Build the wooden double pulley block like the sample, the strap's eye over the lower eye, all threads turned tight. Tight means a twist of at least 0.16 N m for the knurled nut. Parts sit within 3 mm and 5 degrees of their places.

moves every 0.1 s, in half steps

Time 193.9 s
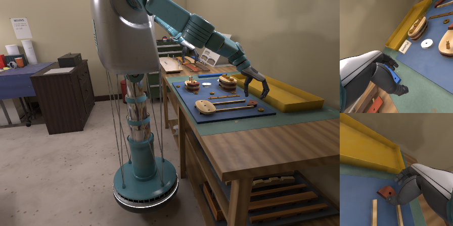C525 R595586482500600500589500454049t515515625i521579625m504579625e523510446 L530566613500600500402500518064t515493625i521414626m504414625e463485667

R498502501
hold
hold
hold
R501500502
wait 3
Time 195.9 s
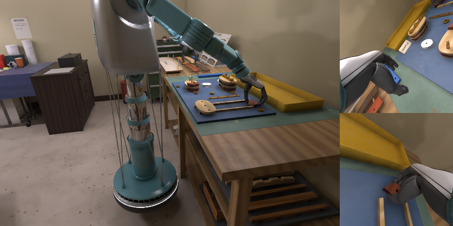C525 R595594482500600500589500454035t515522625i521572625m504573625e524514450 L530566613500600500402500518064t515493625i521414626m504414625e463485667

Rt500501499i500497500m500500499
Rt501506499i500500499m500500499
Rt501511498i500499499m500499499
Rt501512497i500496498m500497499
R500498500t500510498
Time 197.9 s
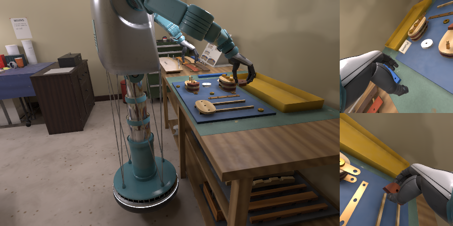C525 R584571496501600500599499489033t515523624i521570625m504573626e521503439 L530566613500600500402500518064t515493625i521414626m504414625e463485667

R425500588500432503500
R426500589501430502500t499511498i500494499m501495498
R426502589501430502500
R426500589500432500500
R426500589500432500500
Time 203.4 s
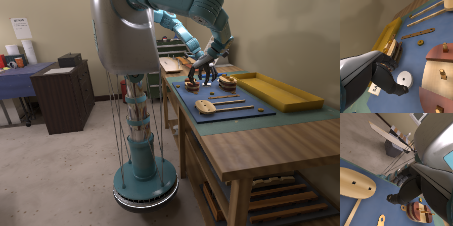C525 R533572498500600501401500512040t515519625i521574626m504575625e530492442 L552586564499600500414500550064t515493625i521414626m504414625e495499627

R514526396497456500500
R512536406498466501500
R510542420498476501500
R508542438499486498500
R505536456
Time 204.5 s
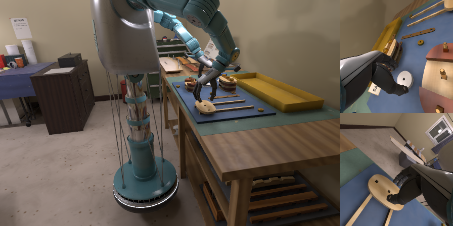C525 R536584472500600500401500484040t515519625i521574626m504575625e525493437 L552586564500600500413500550064t515493625i521414626m504414625e495499627

L500534500
L500540500
L500536500
L500522500
L498508501502500499500
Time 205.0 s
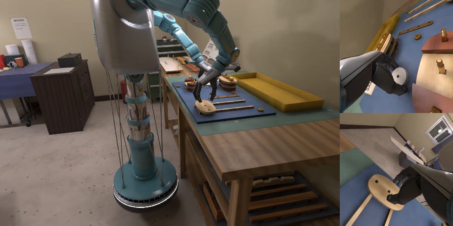C525 R536584472500600500401500484040t515519625i521574626m504575625e525493437 L552594565500600500414500550064t515493625i521414626m504414625e494505623

hold
L500500500
Lt500497500i500502500m500503500
Lt500492500i500507500m500508500
Lt500488500i500511500m500512500
Lt500489500i500511500m500511500
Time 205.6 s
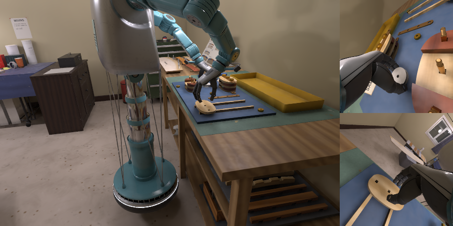C525 R536584472500600500401500484040t515519625i521574626m504575625e525493437 L552594565500600500414500550052t515487625i521420626m504421626e494505623

Lt500502500i500505500m500500499
Lt500497499i500502499m500501499
Lt501489499i499504499m500503499
Lt501482497i499507498m500505499
L500496500t501483498i499509499m500506499
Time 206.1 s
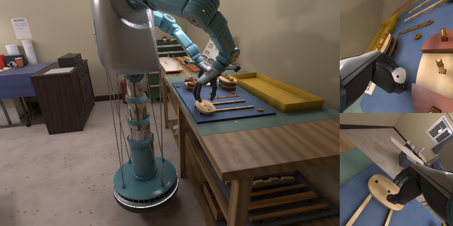C525 R536584472500600500401500484040t515519625i521574626m504575625e525493437 L552594565500600500414500550050t515487624i521423625m504422625e494505623

L500474500t501483498i500511499m500507499
L500448500m500508499e510462521
L496428498500498500500e509446529
L486420493500494500500
L463424482500482500500
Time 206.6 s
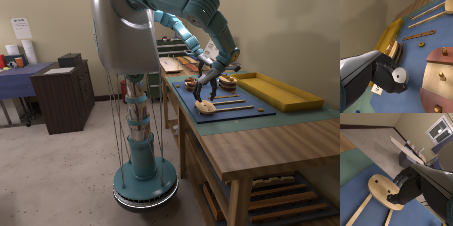C525 R537584472500600500401500484040t515519625i521574626m504575625e525493437 L551580564500600500412500548049t515487624i521423626m504422626e495496629

L438438471500470503500
L419464464501458502500e493520501
L411490460500454500500e496538477
L425506464500460500500
L447512475500472500500
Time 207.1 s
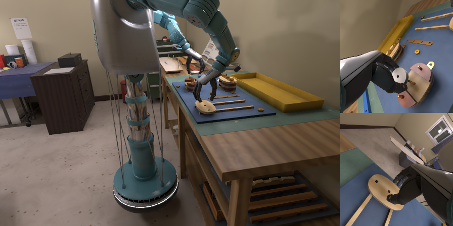C525 R536584472500600500401500484040t515519625i521574626m504575625e525493437 L532572555500600500401500516049t515487624i521423626m504422626e493502628

L474510488500486500500
L492504497
hold
Lt500483497
Rt500498500i500502500m500502500 L500502500
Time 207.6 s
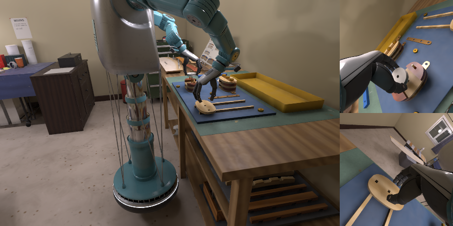C525 R536584472500600500401500484040t515519625i521574626m504575625e525493437 L528574553500600500400500510049t515487624i521423626m504422626e493505626

R500502500t500492500i500508500m500508500 L500508500503500500500
R500504500t500487500i500513500m500513500 L500518500
R500506500t500483500i500516500m500516500 L502522499502498499500
Rt501483500i500516500m500515500 L500524500
R498504501m500510500 L500528500
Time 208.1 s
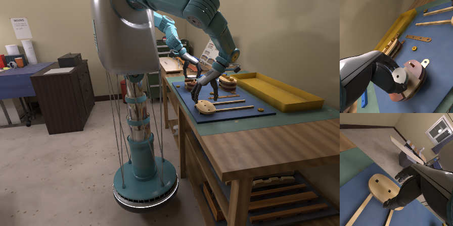C525 R536585472500600500401500484080t515499625i521595626m504594625e525493438 L528579553500600501400500509049t515486624i521423626m504422626e492508625

R498504501 L500534500e496512493
R500504500 L500534500
R500504500 L500530500
R500504500 L500518500
R500504500 L500506500
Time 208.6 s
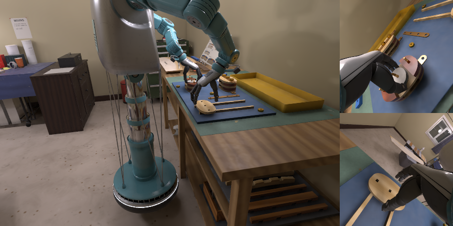C525 R536586472500600500401500484086t515496625i521598626m504597625e525494438 L528586553500600501400500509049t515486624i521423626m504422626e491511623

R500504500
R500504500
R500504500
R500504500
R500504500
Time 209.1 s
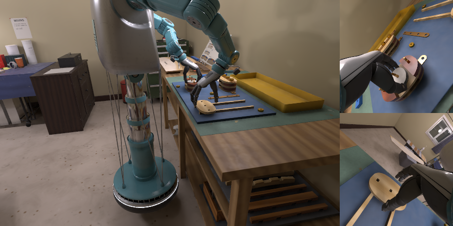C525 R536587472500600500401500484086t515496625i521598626m504597625e525495439 L528586553501600501400500509049t515487624i521423626m504422626e491511623

R500506500
R500514500
R500520500498500501500
R500522500
R498520501 Lt499483498m501507498
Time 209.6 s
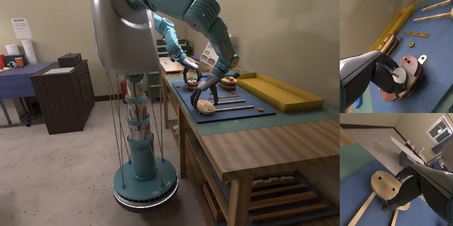C525 R536591472500600500401500484086t515496625i521598626m504597625e526497440 L528586553501600501400500509049t515487624i521423626m504422626e491511623

hold
R500504500
hold
hold
Rt500502500i500498500m500497500 Lt501487499i499507499m500505499
Rt500507500i500493500m500492500 Lt500496500i500502500m500502500
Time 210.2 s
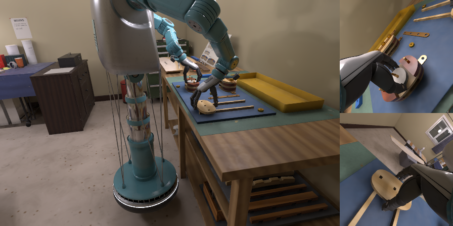C525 R536592472500600500401500484083t516497625i521596626m504595625e526498441 L528586553501600501400500509049t514487624i521423626m504422625e491511623

Rt500511500i500489500m500488500 Lt500501500i500499500m500499500
Rt499510500i500490500m500495500 Lt500501500i500499500m500499500
Rt499501500i500501500m500499500 Lt500502500i500498500m500498500
Rt500511501i500497501m500498500 Lt500502500i500498500m500498500
Rt501519501i499491501m500494500 Lt500505500i500493500m500494500
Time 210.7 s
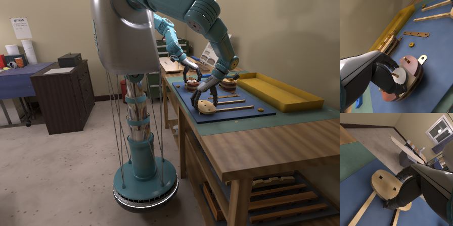C525 R536592472500600500401500484074t515502625i521591626m504591626e526498441 L528586553500600501400500509055t514490624i522420626m504419626e491511623

Rt501521500i499488500m500493499 Lt501504500i500493500
Rt501520500i499487500m500491499 Lt501502500
hold
R500494500 L500496500
R500472500 L500474500
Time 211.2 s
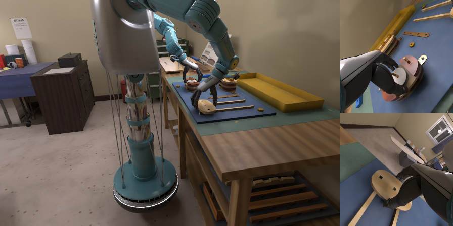C525 R536591472500600500401500484072t516503625i521590626m504590625e526497441 L528585553500600501400500509063t515493624i522414626m504415626e491511623

R500446503e496468483 L500446503
R499428517 L500424513500502500500
R497422534 L501414528e511444541
R494436563 L504428563501502502500e496442566
R493456590 L504450594500504500500e475446590
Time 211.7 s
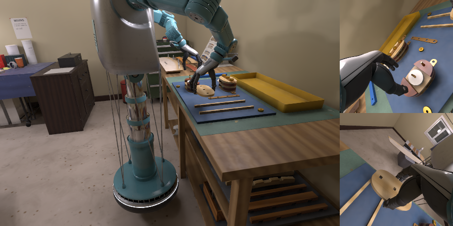C525 R535574482500600500401500484072t516503625i521590626m504590625e526491438 L529566563501600501401500510064t515493624i522414626m504415626e492500633

R491478610 L505476617498506501500e452456604
R489494617 L504494625498506501500e437462604
R489500617 L503500626500506500500e429464592
R489500617 L504500625500506500500e426462582
R489500617502502499500 L505502620e429464568
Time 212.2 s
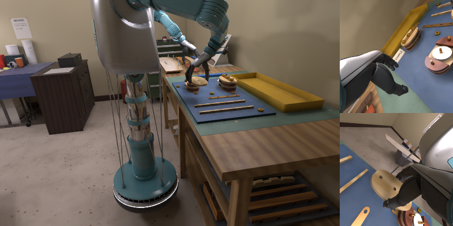C525 R532573513500600499401500484072t516503625i521590626m504590625e538497457 L530564596500600500401500516064t515493624i522414626m504415626e476489658

R489500617 L504504610500504500500
R489500617 L502508585500504500500
R490500614501502502500e518516601 L501512560
R490502608t500520499i500488500e511512599 L502508530
R491504600e503512592 L501502510
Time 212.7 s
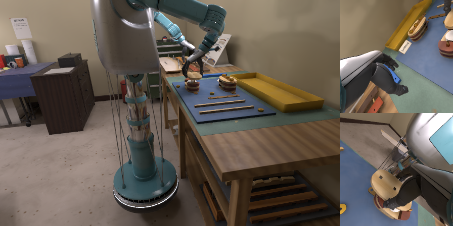C525 R530573541500600499401499485072t516503625i521590626m504590625e543502483 L530566612501600500402501518064t515493624i522414626m504415626e464485667

R492508580e497512576
R494510558
R496508529
hold
R500500500
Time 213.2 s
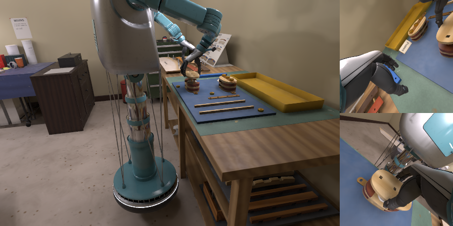C525 R528575554500600500401500485072t515503625i521590626m504590625e542504496 L530566613500600500402500518064t515493624i522414626m504415626e464484667

hold
R500502500
R503508500
R503514500
R500516500
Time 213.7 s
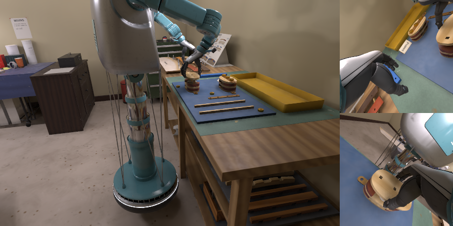C525 R529577554500600500401500485072t515503625i521590626m504590625e542505496 L530566613500600500402500518064t515493624i522414626m504415626e464485667

R500518500
R500520500
R500520500
R500520500
R500520500
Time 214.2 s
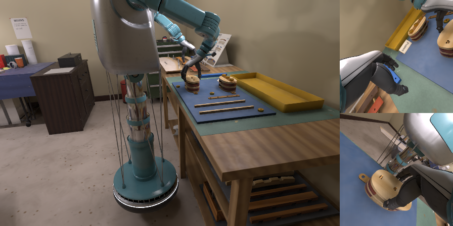C525 R529582554500600500401500485072t515503625i521590626m504590625e540508498 L530566613500600500402500518064t515493624i522414626m504415626e464485667

R500512500
R500504500
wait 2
Rt500510501i500494501m500496500
Rt500501500i500501500m500500501
Rt500499500m500501500
Rt500499500i500502500m500502500
Rt500498500i500502500m500502499
Rt500498500i500502500m500503500
Rt500497500i500502500m500503500
Ri500502500m500503500
R500492500i500502500
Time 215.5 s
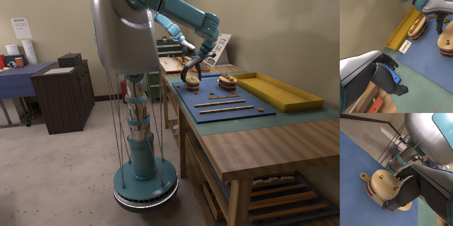C525 R528583554500600500401500485082t515497625i521595626m504595625e540508498 L530566613500600500402500518064t515493624i522414626m504415626e464485667

R500474500
R500456500
R500440500i500501500
R500448500e513470491
hold
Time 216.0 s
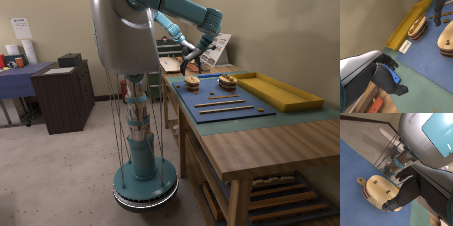C525 R528573554500600500401500485084t515497625i521597626m504596625e542503495 L530566613500600500402500518064t515493624i522414626m504415626e464484667

hold
R500502500500500500500
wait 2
Rm501499500
Rt500498500i498503500m500486498
Rt500494499i496506499m501460483
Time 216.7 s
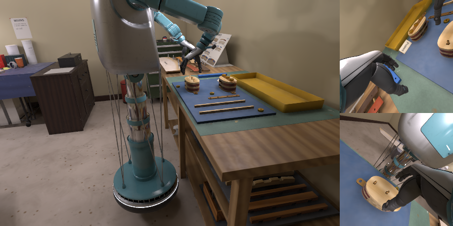C525 R528571554500600500401500485084t515497625i521598626m504593625e543503495 L530566613500600500402500518064t515493624i522414626m504415626e464484667

Rt500492499i495507498m501454464
Rt500493499i496505498m502465454
hold
hold
Rm500499495
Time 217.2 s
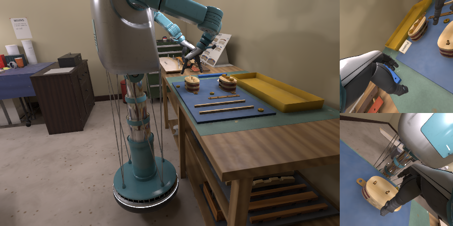C525 R528572554500600500401500485071t515488623i516606624m506544576e543503495 L530566613500600500402500518064t515493624i522414626m504415626e464484667

Rm500500498
hold
R509500492500508500500t500509502i500489502
R525500476500526500500t500515501i500484501
R542502456500546500500t500515499i500484497
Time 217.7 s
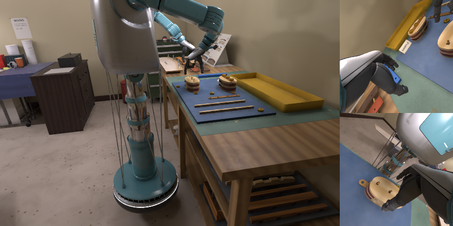C525 R532571551500600500400500498054t515499625i516592625m506544574e543502491 L530566613500600500402500518064t515493624i522414626m504415626e464484667

R560504435500566500500t500511495i500488490
R573506425500580500500t500509489i501488483
R577506421500586500500t501511484i501490486e481486385
R576506419500586500500t501510487i501490492e474482393
R579504420500588500500t501512492i500497498e466482402
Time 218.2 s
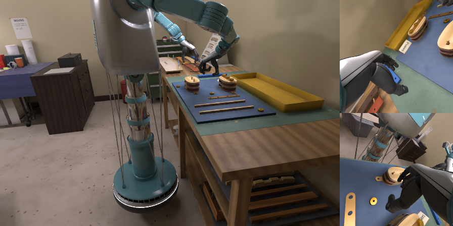C525 R551573530500600500426500567027t517516608i517574607m506544574e539500463 L530566613500600500402500518064t515493624i522414626m504415626e464485667

R577508421500586500500t500508497i500495500e463488416
R576518422500582500500t500503499i501494499m500500499e464490431
R565532431502572499500t499497500i500499500m501500500 L500502500
R549552450500554497500t500501500i500500501
R531562468499534498500t500503499i500496499m500500499
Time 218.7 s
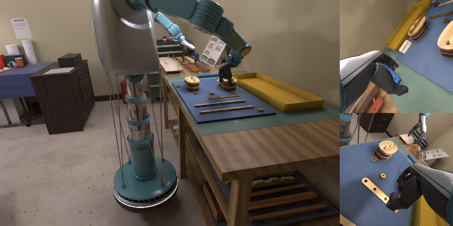C525 R568582513500600500480500598021t516521607i517571608m507544574e531499447 L530566613500600500402500518064t515493624i522414626m504415626e464485667

R514560485500518500500t501511497i502488496m500500497
R505544496t500501500i500499500m499500500
Ri499505502
R500504500m500500502
hold
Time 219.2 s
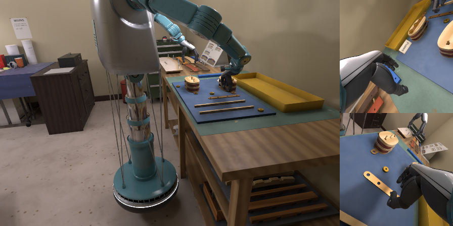C525 R569589512500600500485500599018t516524606i517570608m506544574e530504449 L530566613500600500402500518064t515493624i522414626m504415626e464485667

Ri500501500
R500506500
R498520501
R498532501
R500536500
R500536500
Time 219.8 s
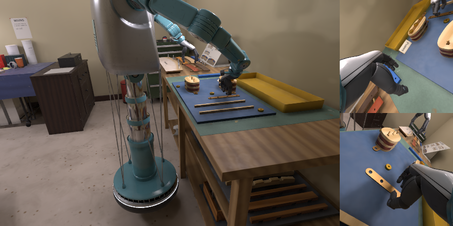C525 R569595512500600500485500599018t517524606i517570608m506544574e530508452 L530566613500600500402500518064t515493624i522414626m504415626e464485667

R500534500
R498526501
R500514500
hold
hold
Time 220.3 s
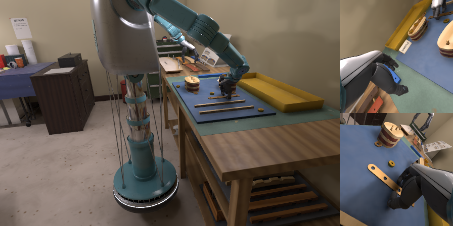C525 R569599512500600501485499599018t517523606i517570607m506544574e530511455 L530566613500600500402500518064t515493624i522414626m504415626e464485667

hold
Rt501505500i500496501
hold
hold
Ri500495500
Rt500497500
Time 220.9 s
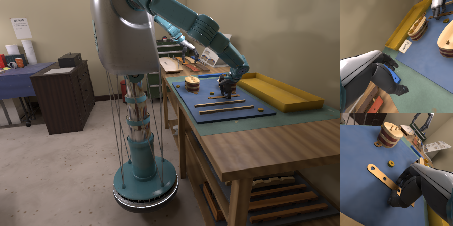C525 R569599513500600501485499599013t517527606i517567607m506544574e530511455 L530566613500600500402500518064t515493624i522414626m504415626e464485667

Ri501495500
Ri500496501
Ri500496501
Ri501496501
R499506493i501495500
hold
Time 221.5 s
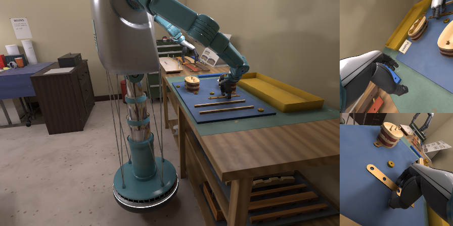C525 R569599513500600501485499599013t517524606i518561608m506544574e530511455 L530566613500600500402500518064t515493624i522414626m504415626e464485667

Ri500495500
Ri500495500
Rt500502500i500499500
Rt500504499i501498498m500500498
Rt500504499i500497498m500500497
Rm500500497
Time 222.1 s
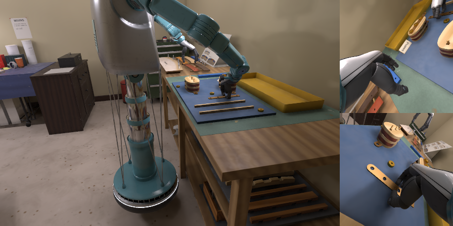C525 R569599513500600501485499599010t517527606i518560607m506544572e530511455 L530566613500600500402500518064t515493624i522414626m504415626e464485667

Ri501495499m500500498
R499504496t500503499m500500498
R499500496i501494498m500500498
R499494496t500504498i501493497m500500497
R500488497e505484493
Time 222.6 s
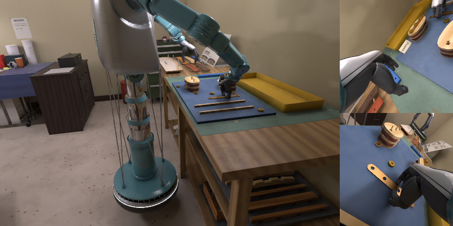C525 R569599512500600500485500599009t518528607i518560608m507544569e530510454 L530566613500600500402500518064t515493624i522414626m504415626e464485667

R500482500t500505497i501491496m500500498
R500480500
R500482500t500506496i502490495m500500498
hold
Rt499506496i502488494m500501498
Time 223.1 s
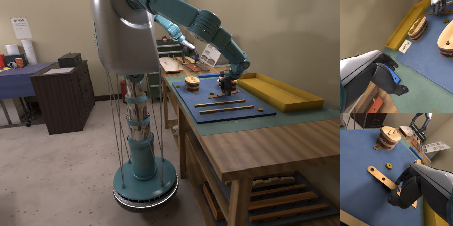C525 R569595512500600500485500599008t518529607i518561609m507544566e530507452 L530566613500600500402500518064t515493624i522414626m504415626e464485667

hold
Rt499507495i503487493
Rm499499503
Rm499500505
Rm499500505
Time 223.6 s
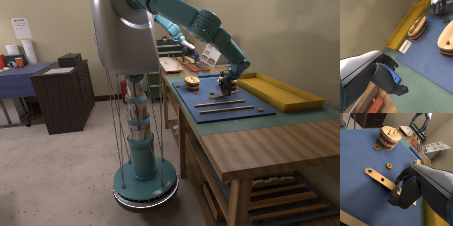C525 R569595512500600500485500599008t518529608i520561609m506544568e530507452 L530566613500600500402500518064t515493624i522414626m504415626e464485667

Rm500500504
Rm500499503
Rt500507495m500499503
Rm500498503
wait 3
Rm500498503
hold
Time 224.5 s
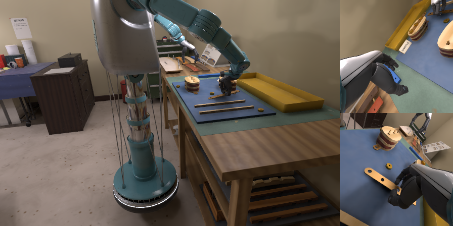C525 R569595512500600500485500599007t518529608i520561609m506541575e530507452 L530566613500600500402500518064t515493624i522414626m504415626e464485667

hold
Rm500499503
Rm500499503
Rm500499503
Rm500499503
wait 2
Rm500499503
hold
Rm500499503
Rm500499503
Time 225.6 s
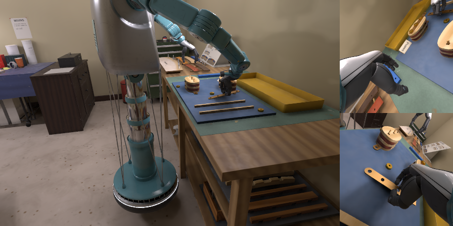C525 R569595512500600500485500599004t518529608i520561609m506537586e530507452 L530566613500600500402500518064t515493624i522414626m504415626e464485667

Rm500499503
Rm500499503
hold
hold
hold
Rm500499503
hold
Rm500500503
Rm500500503
Rm500500503
Rm500500503
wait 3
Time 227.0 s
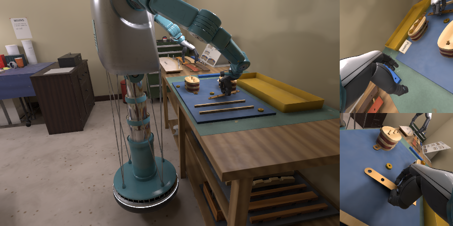C525 R569595512500600500485500599004t518529608i520561609m506535596e530507452 L530566613500600500402500518064t515493624i522414626m504415626e464485667

R500474500
R500448500
R500432500m500500503
R498428501i500492496
R500426500m500500503
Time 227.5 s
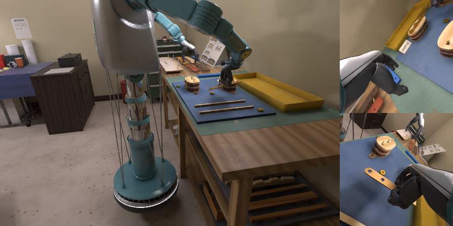C525 R569580512500600500485500599003t518529607i520561610m506535598e530500447 L530566613500600500402500518064t515493624i522414626m504415626e464485667

R498428501500496500500m500501504
R486434515500482500500m500501504
R472444526500464500500m500502504e516478510
R460468539498446501500
R452488549498434501500
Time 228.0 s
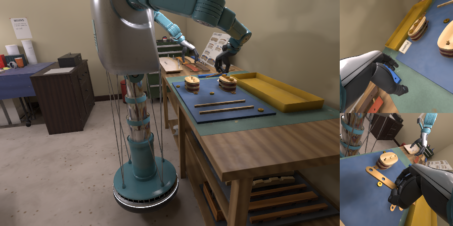C525 R563567518501600499456501590003t518531607i520562610m506536601e532494447 L530566613500600500402500518064t515493624i522414626m504415626e464485667

R449500551501430502500
R449500551501430502500
R448500553500430500500e532508568
R448500553500430500500
R446502554498432501500
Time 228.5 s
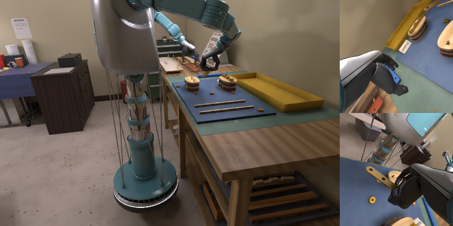C525 R549567532500600500410500544003t518531607i520562610m506536601e540498464 L530566613500600500402500518064t515493624i522414626m504415626e464485667

R445506555498434501500
R442512555500438500500
R445516552500446500500
R448520550500458500500e504512573
R452522546500468500500
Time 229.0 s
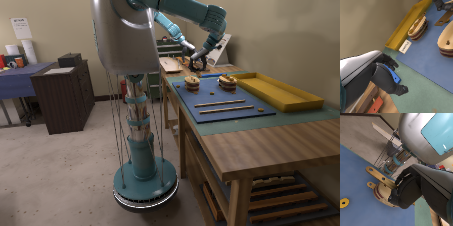C525 R534571546500600500400500496003t518531607i520562610m506536601e543502485 L530566613500600500402500518064t515493624i522414626m504415626e464485667

R462524538500482500500
R468524530500492500500
R482516518500496500500
hold
hold
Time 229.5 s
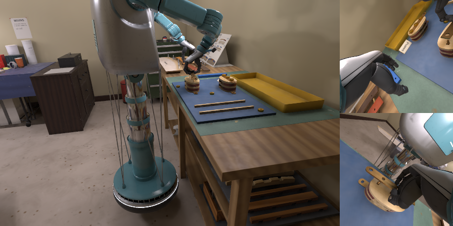C525 R529575552500600500401500489003t518531607i520562610m506536601e542505493 L530566613500600500402500518064t515493624i522414626m504415626e464485667

hold
hold
R500504500497500505500
R503508500492498512500
R501510502489498515500
